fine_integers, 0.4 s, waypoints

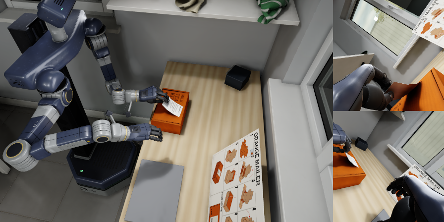R 504 -266 977, 29 18 -94, 80 49 34, 72, tips 15 3 125, 21 90 126, 4 90 125, -13 91 122, -27 93 108. L 514 -1 939, 73 35 -59, -64 4 -77, 0, tips 15 -43 123, 23 -53 124, 6 -55 125, -10 -43 56, -22 -42 51. Base. Camera 723 -834 1872, -15 63 -76, 97 22 -1
50427,-26620,97671,14346,25620,4545,7200,1478,334,12453,2127,9025,12562,415,9042,12514,-1280,9064,12164,-2741,9308,10780,51383,-75,93855,-16830,14720,-4420,0,1510,-4269,12252,2257,-5329,12379,643,-5479,12461,-1000,-4323,5578,-2183,-4205,5088,0,0,0

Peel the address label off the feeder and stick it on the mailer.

50439,-26620,97666,14464,25575,4470,7209,1488,304,12452,2123,8972,12558,417,9062,12516,-1277,9011,12162,-2732,9323,10783,49861,-91,90853,-16835,14731,-4398,0,1524,-4993,11995,2172,-4835,12232,598,-5029,12216,-1039,-4283,5575,-2135,-4177,5109,-1,-4,2
